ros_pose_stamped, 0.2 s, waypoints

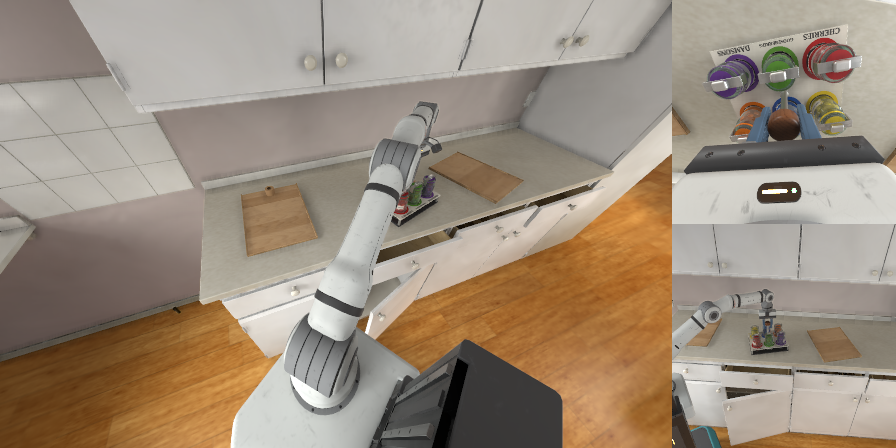R 170 -713 153, -1 0 -100, 38 92 0, 37. Base. Head -55 46. Camera -30 84 655, 40 -57 -72, -82 -57 0
pose: {position: {x: 0.1700, y: -0.7127, z: 0.1526}, orientation: {x: -0.195, y: -0.981, z: 0.001, w: 0.003}}
gripper: {position: 0.0366}
base: {forward: 0.0000, left: 0.0000, turn_left: 0.000}
head: {pan: -0.960, tilt: 0.803}

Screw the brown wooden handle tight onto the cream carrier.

pose: {position: {x: 0.1709, y: -0.7123, z: 0.1524}, orientation: {x: -0.411, y: -0.912, z: -0.002, w: 0.006}}
gripper: {position: 0.0257}
